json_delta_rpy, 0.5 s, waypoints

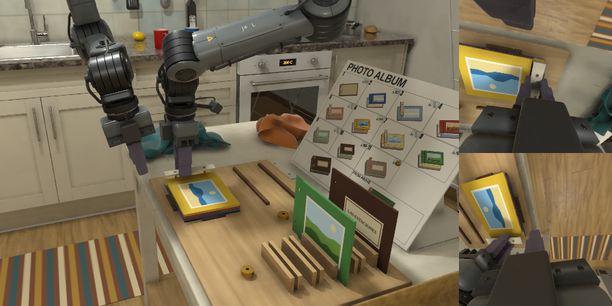R 308 -39 907, -6 20 -98, 33 -92 -21, 0. L 243 44 874, 0 0 -100, -94 -34 0, 21. Base. Camera 1111 114 1283, -92 4 -40, 4 100 1

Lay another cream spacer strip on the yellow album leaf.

{"right": {"position": {"x": -0.1, "y": 0.0, "z": 0.0}}, "left": {"position": {"x": 0.2, "y": -0.1, "z": -12.2}, "grip": 0.38}, "base": {"forward": 0.1, "left": -0.2, "turn_left": 0.0}}
